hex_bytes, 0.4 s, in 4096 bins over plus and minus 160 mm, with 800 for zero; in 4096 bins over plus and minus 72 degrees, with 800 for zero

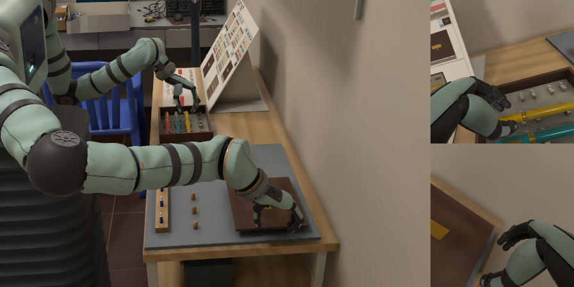R 116 606 767, -1 99 17, 100 2 -5, 49, tips 13 8 105, 20 70 105, 5 71 106. L -87 618 1325, 6 89 -45, -91 -14 -39, 21, tips 12 -24 104, 20 -55 105, 6 -61 106. Base. Camera 661, 0 48 88, 100 0 0

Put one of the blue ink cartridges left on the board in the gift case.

80080080080080080062F80080080080080080080080080086B81E712800800800BDE7FE80E80080080080080081F7FC800800800
